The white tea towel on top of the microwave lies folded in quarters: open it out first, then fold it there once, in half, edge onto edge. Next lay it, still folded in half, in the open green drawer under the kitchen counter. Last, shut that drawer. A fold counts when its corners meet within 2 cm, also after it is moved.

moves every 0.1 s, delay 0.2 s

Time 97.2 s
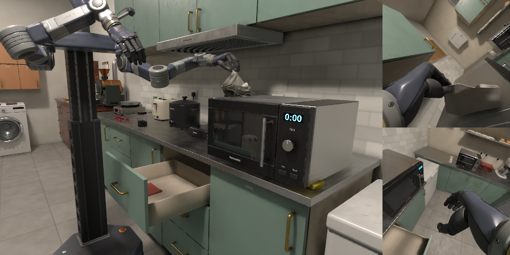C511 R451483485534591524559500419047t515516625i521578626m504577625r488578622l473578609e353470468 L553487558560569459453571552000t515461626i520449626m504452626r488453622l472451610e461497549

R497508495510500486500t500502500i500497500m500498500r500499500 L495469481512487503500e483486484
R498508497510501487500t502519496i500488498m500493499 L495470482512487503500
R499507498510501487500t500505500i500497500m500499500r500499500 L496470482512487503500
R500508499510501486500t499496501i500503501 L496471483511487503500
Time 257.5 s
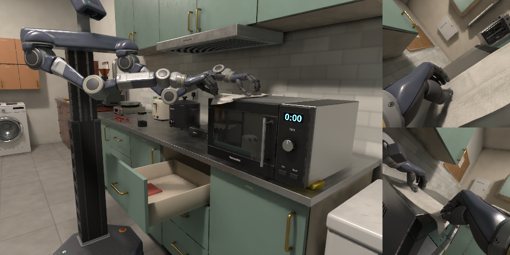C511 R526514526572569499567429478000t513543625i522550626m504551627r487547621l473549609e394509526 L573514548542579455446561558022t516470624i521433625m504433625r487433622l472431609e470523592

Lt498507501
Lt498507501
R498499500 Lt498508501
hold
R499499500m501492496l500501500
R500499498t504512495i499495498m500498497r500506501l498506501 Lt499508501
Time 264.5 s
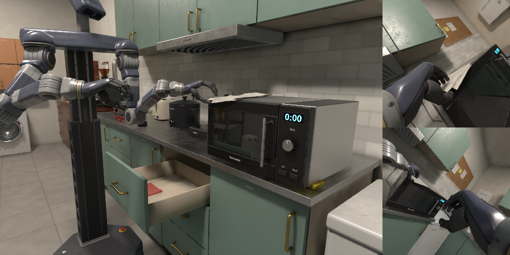C511 R443520463574567512566425511026t515527624i521567625m504567625r487568622l472569609e322529484 L523520529578562489439579509028t515474625i521430625m504431625r487431622l472430609e421551588

L498497501t500495500i500504500m500505500r500506500l500505500
Lt500495500i500504500m500505500r500506500l500505500
L499497501t500495500i500504500m500505500r500506500l500505500
Lt500495500i500504500m500505500r500506500l500505500
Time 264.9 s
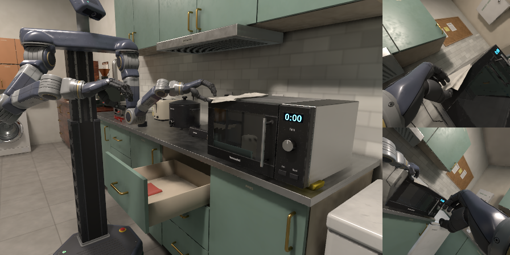C511 R443520463574567512566425511026t515527624i521567625m504567625r487568622l472569609e322529484 L523520529578562489439579509017t515468625i521435625m504437625r487439622l472437609e422551587

L498498502t500495500i500504500m500505500r500506500l500505500
L498498502t500495500i500505500m500505500r500506500l500505500
L498499501t500494500i500505500m500505500r500506499l500505500
L498501501t500494500i500505500m500505500r500505499l500505500
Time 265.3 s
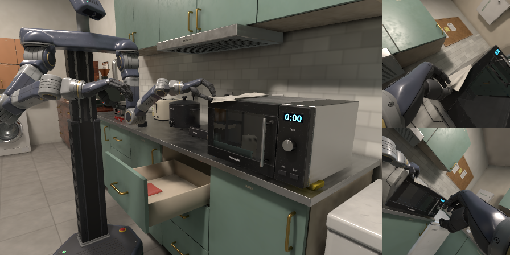C511 R443520463574567512566425511026t515527624i521567625m504567625r487568622l472569609e322529484 L522519529578561489439579509003t515461625i521441625m504444625r487447622l472444609e422551587

Lt500494500i500506500m500506500l500505500
Lt500494499i500507499m500507499
Lt500497498i500508498
L500499501t501492498i500505499m500504498
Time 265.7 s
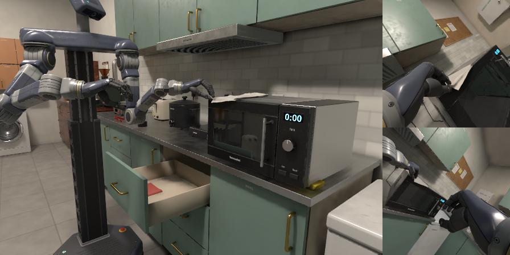C511 R443520463574567512566425511026t515527624i521567625m504567625r487568622l472569609e322529484 L522519529578562489439579509000t515459626i521444626m504448627r487453621l472449609e421551588

L500496501t501485496i499506498m501505497
L501493501t502479494i499508497m501506497
L503488500t503477493i499510496m501507497
L504485500
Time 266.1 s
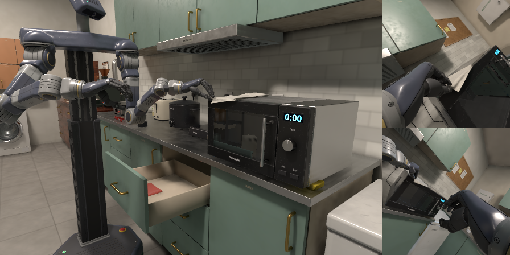C511 R443520463574567512566425511026t515527624i521567625m504567625r487568622l472569609e322529484 L522518529578562489439579509000t514460626i521447626m503450627r487453621l472451609e422551587

L502489501t503479493
hold
hold
hold
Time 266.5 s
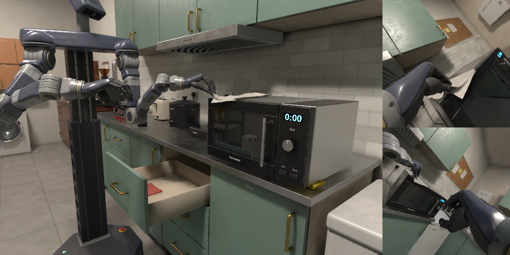C511 R443520463574567512566425511026t515527624i521567625m504567625r487568622l472569609e322529484 L523514529578562489439579509000t514458626i522447626m504449627r487453621l472451609e424549584

R515499514500502499500t500491500i500509500m500509500r500509500l500509500 L503497502500507503500
R532500527500503499500 L507493502499514505500
R539501533500504499500e521498497 L509490503499516505500
R538500532500504498500t500497500e521495496 L509491504499517506500
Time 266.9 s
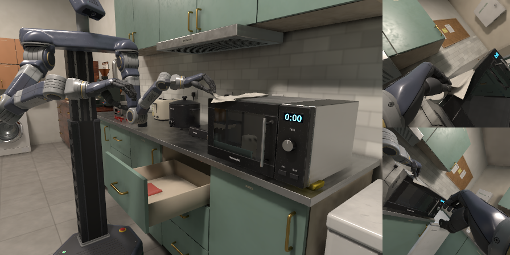C511 R448520467574566511565425509035t515522624i521572625m504572625r487573622l472575609e324529484 L524513529575564483437577513000t514458626i522447626m504449627r487453621l472451609e425549584

R537500531500504498500r500501500l500501500 L508491503499517506500
R536500530499504498500 L507491502499517506500m501508496
R536501531500504498500 L507492501499517506500
R536500531500504498500 L508492501499517506500
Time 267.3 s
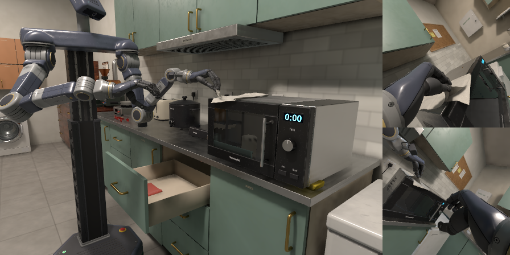C511 R465521480576565506564424506044t515517624i521576625m504576625r487577622l472578609e333527482 L528509529563570465436572528000t514458626i522447626m504449627r487453621l472451609e432548585

R536499531500504497500 L509492501499517506500
R536499532500504497500 L510493502499517506500
R536501531500504498500 L511493502499517506500
R536501530500505499500 L510493502499517506500
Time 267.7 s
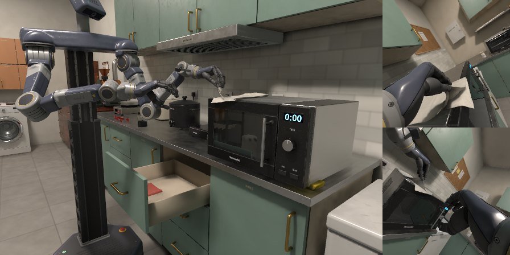C511 R482521494579562502562421502044t515517624i521576625m504576625r487577622l472579609e348526485 L532506529545574450439566544000t514457626i522447626m504449627r487453621l472451609e443543586

R535501529500505498500 L510493501499517506500
R534502529500505498500 L510494501499516506500
R535501528499505498500 L510493500499516506500
R535501528499504498500 L511493500499516505500
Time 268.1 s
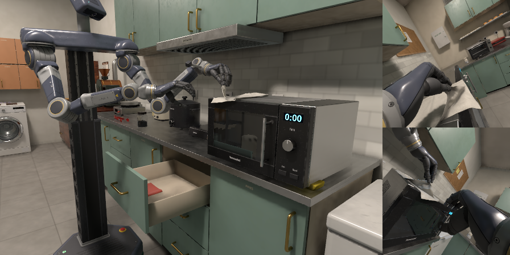C511 R499521507580560497560420498044t515517624i521576625m504576625r487577622l472579609e365533505 L537504529524577441447561558000t514457626i522447626m504449627r487453621l472451609e456535587

R536501527500504498500 L511494501499516505500
R534501525500504499500 L510494501499515505500
R525501519 L505495501500509503500
R515500509 L499498500500503501500
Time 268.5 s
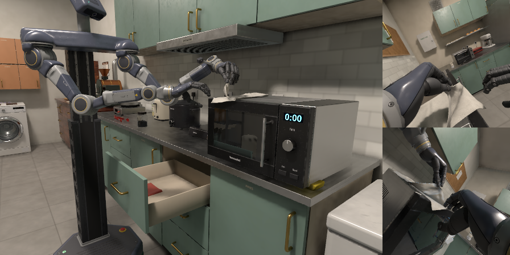C511 R516522520581558493558418495044t515517624i521576625m504576625r487577622l472579609e380529525 L542502529502577436458558569000t514457625i522447626m504449628r487453621l472451609e468524588

R511499501
R511498499
R512498500
R511499502
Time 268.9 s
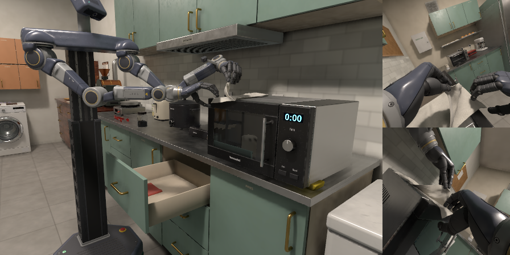C511 R524522524581558492558418495044t515517624i521576625m504576625r487577622l472579609e389520533 L542501529497577436460558571000t514457625i522447626m504448628r487453621l472451609e472519588

R506499502
hold
hold
hold
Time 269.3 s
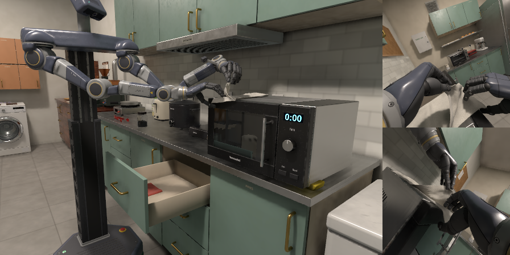C511 R529523524581558491558419495044t515517624i521576625m504576625r487577622l472579609e394511533 L543501529497577436460558571000t514457625i522447626m504448628r487453621l472451609e472519588

hold
hold
R497498501
R495497500
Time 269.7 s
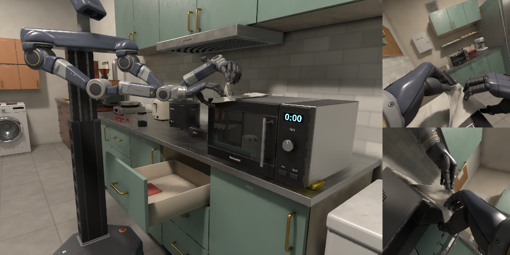C511 R529522524581558491558418494044t515517624i521576625m504576625r487577622l472579609e394511533 L542501529497577436460558571000t514457625i522447626m504448628r487453621l472451609e472519588

L497498500
L497498500
hold
hold
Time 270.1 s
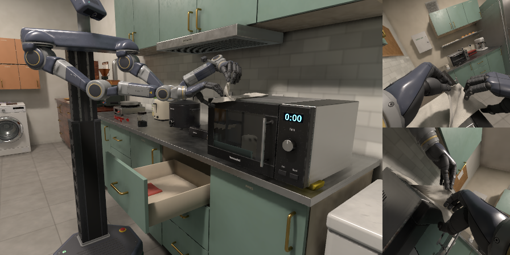C511 R528522524581558491558418495044t515517624i521576625m504576625r487577622l472579609e394512533 L542501529497577436460558571000t514457625i522447626m504448628r487453621l472451609e472519588

R496499501t500506500i500495500m500496500r500495500l500495500 Lt503479492i498511495
R495498501 Lt503478492i498512495
R495497501t500505500i500495500m500496500r500495500l500495500
R495495500t500504500i500495500m500496500r500495500l500495500 Lm501509495
R495496500t500504500i500495500m500496500r500495500l500495500
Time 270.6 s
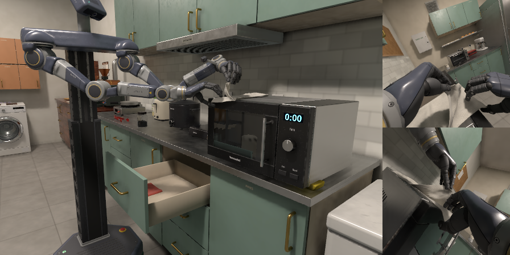C511 R528522524581558491558419495036t515521624i521572625m504573625r487573622l472575609e393513533 L542501529497577436460558571000t513456625i521446626m504448628r487453621l472451609e472519588

R495497501t500504500i500495500m500496500r500495500l500495500
R496497501t500505500i500495500m500496500r500495500l501495500
R496497501t500505500i500495500m500496500r500495500l501494500
R496496500t500505500i500495500m500496500r500495500l500495500
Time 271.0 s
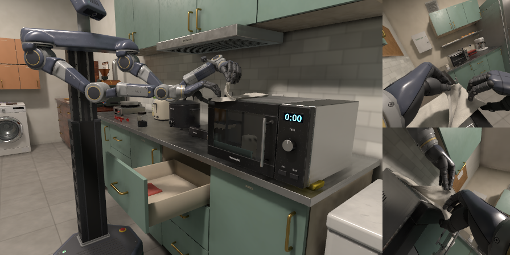C511 R526521523581558491558418495026t515526625i521566625m504568625r487567622l472569609e392515533 L542501529497577436460558571000t513456625i520446626m504448627r487453621l472451609e472519588

R495496500t500504500i500495500m500496500r500495500l500495500
R495496500t500505500i500495500m500496500r500495500l500495500
R496497501t500505500i500495500m500496500r500494500l500495500 L497500500m500510495
R496497501t500505500i500495500m500496500r500494500l500495500 L492504503499499499500
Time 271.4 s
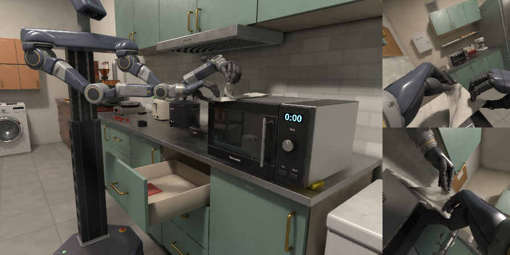C511 R526520523581558491558418495015t515532625i521560625m504563625r487561622l472562609e391516534 L542501529497577436460558571000t513456625i520446626m504448627r487453621l472451609e472519588

R495497501t500505500i500494500m500496500r500494500l500495500 L486508505499499497500
R495499501t499505500i500494500m500496500r500494500l500494500 L484510506498499496500
R496500501t499505500i500494499m500495500r500494500l500494500 L484510506498498496500
Rt500507499i500494498m500495500 L484511505498498496500
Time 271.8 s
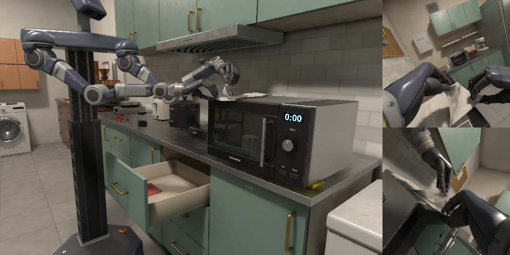C511 R525519523581558491558419495003t516538625i521554626m504558625r487553622l472555609e390518534 L540503530499576435461559570000t513456625i520446626m503448627r487453621l472451609e469523588

Rt500508499m500495500 L485511504498499497500
Rt500505499i500497499m500495500 L487511503498499497500
Rt500502499m500495500 L489511503499499497500
Rt501507498i499496499m500499499 L489511503499499497500
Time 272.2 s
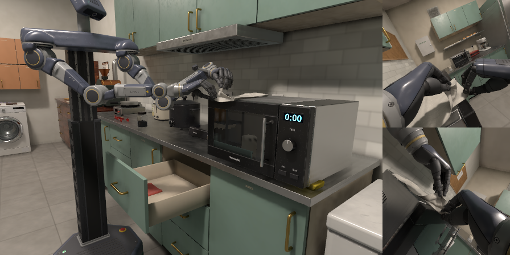C511 R524519524581558491558418495000t515540626i522552626m504552625r487547622l472550609e390518534 L534508532505574433462563567000t513456625i520446626m503448627r487453621l472451609e461532589

Rt501514495i499492497m500498498 L490510503499499497500
Rt502521493i498489496m500496497 L493506502499499498500
Rt502522492i498488495
hold
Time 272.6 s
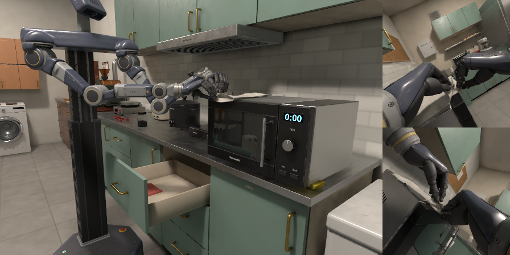C511 R524519524581558491558418495000t515541625i522552626m504551625r487547622l472549609e390518534 L530514534510572432464567565000t513456625i520446626m503448627r487453621l472451609e454538590

hold
hold
L494500500
L490501499
L488501499
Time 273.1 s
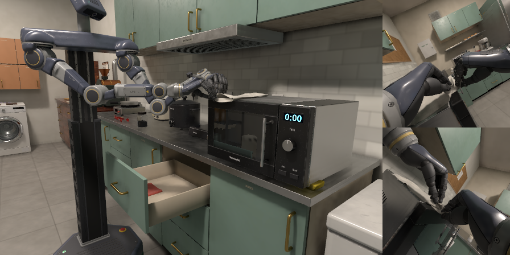C511 R524519524581558491558418495000t514542625i520553626m503551625r487547622l472549609e390518534 L529514534511572432464567565000t513456625i520446626m503448627r487453621l472451609e454538590

L489501499
L492500499
L496500500
hold
